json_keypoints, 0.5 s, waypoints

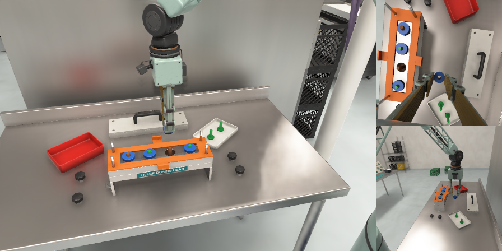R 556 -547 970, 0 2 -100, -1 -100 -2, 36. Base. Camera 674 233 1505, -19 -80 -57, -97 23 1
{"arm": {"points": [556.3, -550.0, 1090.3, 555.9, -519.2, 970.9, 555.5, -575.6, 969.7]}, "base": [0.0, 0.0, 0.000]}

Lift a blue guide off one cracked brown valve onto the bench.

{"arm": {"points": [553.2, -564.8, 1015.1, 553.1, -554.7, 895.1, 553.0, -575.1, 895.1]}, "base": [-0.1, 0.0, 0.000]}
